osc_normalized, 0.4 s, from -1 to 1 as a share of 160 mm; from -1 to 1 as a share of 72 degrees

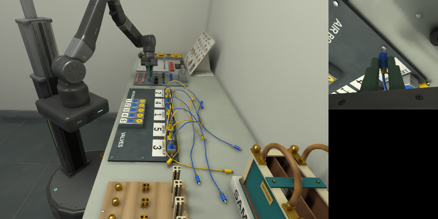R 219 435 78, 26 -30 -92, 11 95 -28, 13. Camera 946 -493 570, -46 71 -53, 82 57 4

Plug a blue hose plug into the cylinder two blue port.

[0.426, 0.186, -0.015, 0.117, -0.356, -0.041, 1.00]
